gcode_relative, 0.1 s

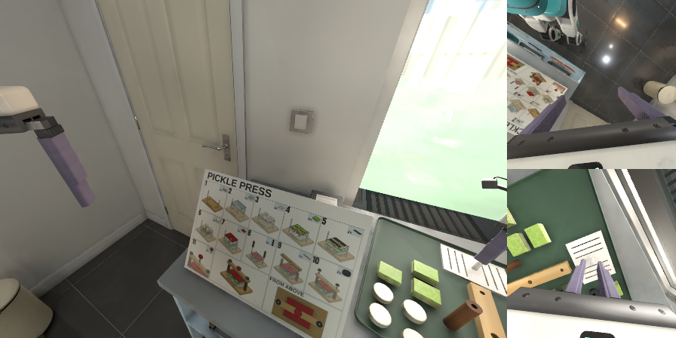R 480 -631 69, 0 0 -100, 40 -92 0, 28. L 360 355 334, 0 0 -100, -29 96 0, 128. Base. Camera 160 3 522, 86 3 -51, 3 -100 0

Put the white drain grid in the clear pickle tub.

T1 G91 G1 X-0.5 Y-0.6 Z-4.5
